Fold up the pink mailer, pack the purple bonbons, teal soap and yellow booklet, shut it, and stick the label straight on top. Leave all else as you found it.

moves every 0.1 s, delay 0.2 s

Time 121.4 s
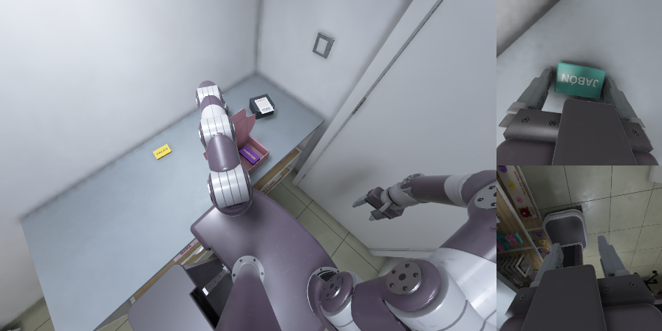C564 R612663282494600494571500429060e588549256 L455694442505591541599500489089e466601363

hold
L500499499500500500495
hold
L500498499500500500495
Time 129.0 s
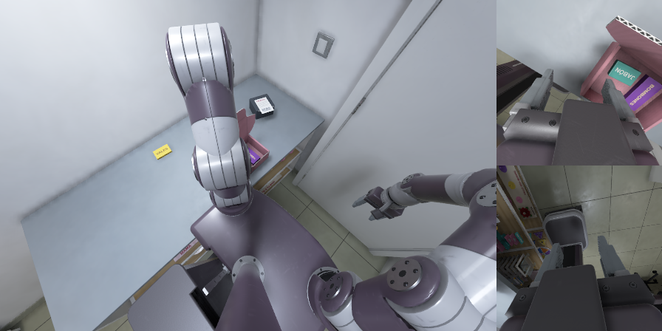C563 R612663282493600494571500429060e588549257 L466660324485599492539513591083e479536312

L445487508504480501500e480501491
L445491521506481503500e480506501
L446497530505482505500e476509511
L448504533504482505500e472515519
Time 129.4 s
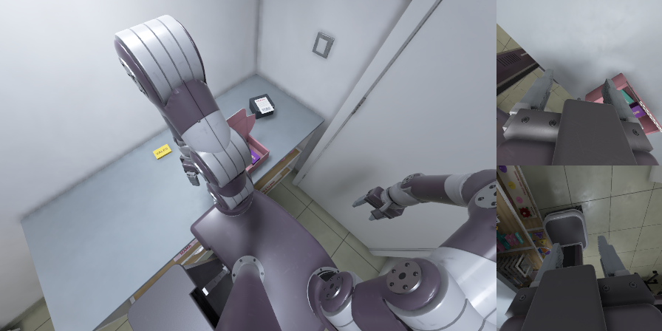C563 R612663282494600494571500429060e588549257 L446655319493599489512512599083e469533306

L451510535503483505500
L452514537502483504500
L454517537501483504500
L455519537501484504500
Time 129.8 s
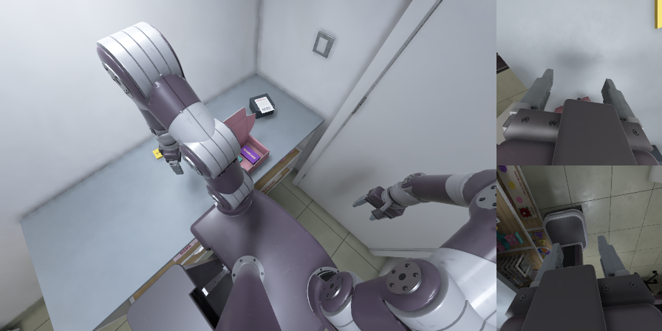C563 R612662282494600494571500429060e588549257 L425655332490599492485506599083e458539312

L456519537501484505500
L456519537501484505500
L456519537501484504500
L456519537501484504500
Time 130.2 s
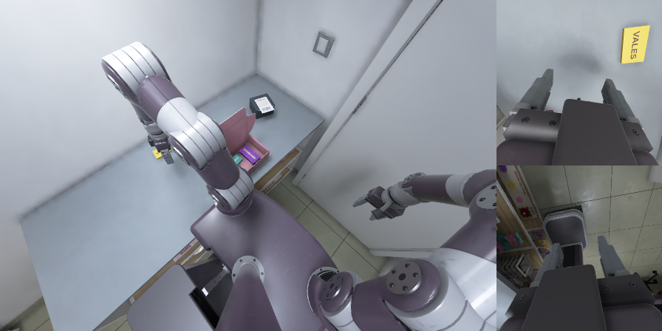C564 R612662282494600494571500429060e588549256 L406663347488599490462505592083e445551324

L456519537501484504500
L459518535501485504500
L475512522501491503500
L491504508
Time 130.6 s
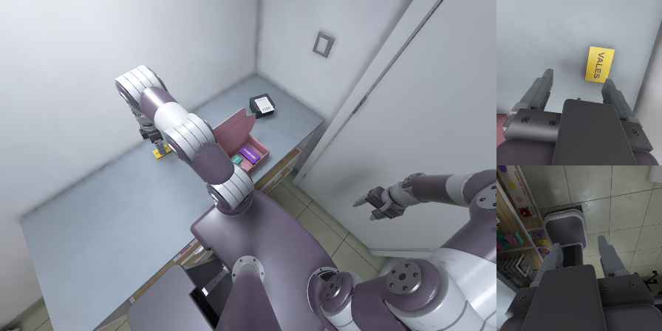C564 R612662282494600494571500429060e588549256 L388671363486598486441503581083e435570334

hold
L500498499501500501500
L500502499500500501496
L499515499500502500500
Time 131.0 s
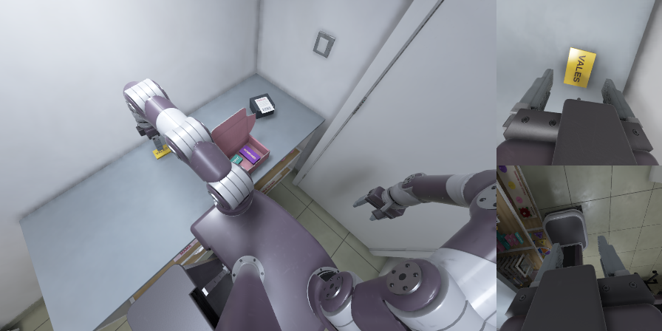C564 R612662282494600494571500429060e588549256 L382675369485598486435501576083e432578337

L499528499500503500496
L499533498500504500500
L499530499501504501496
L499524499
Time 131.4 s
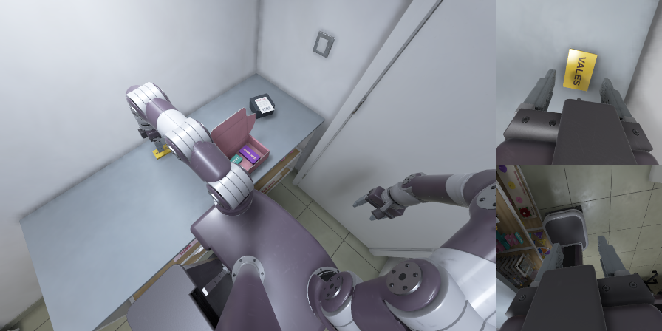C564 R612662282494600494571500429060e588549256 L382681369484598486437501577076e431583338

L500518499
L501510499500500500500
hold
hold
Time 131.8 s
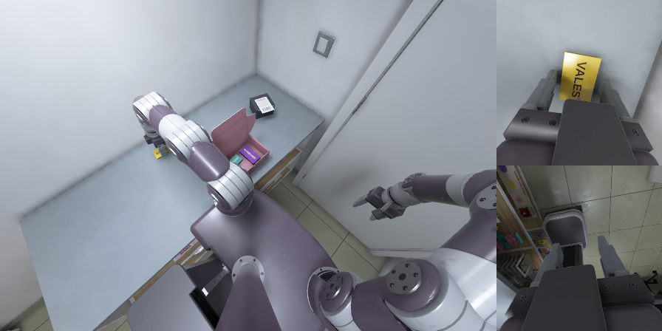C564 R612662282494600494571500429060e588549256 L381692368483598487439500580072e430590339

L500498499500500500495
hold
L500499499500500500495
hold
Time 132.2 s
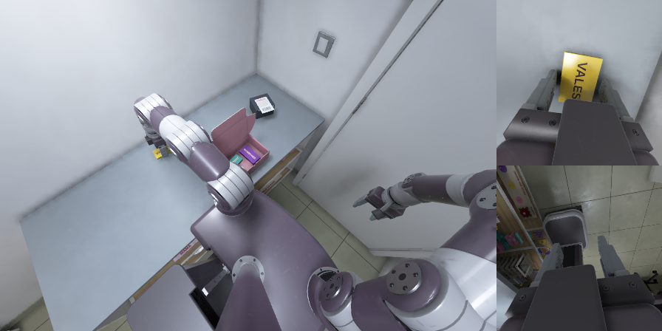C564 R612662282494600494571500429060e588549256 L381693369483598487439500580067e430591339

L501499499500500500495
hold
L500499499500500500495
hold
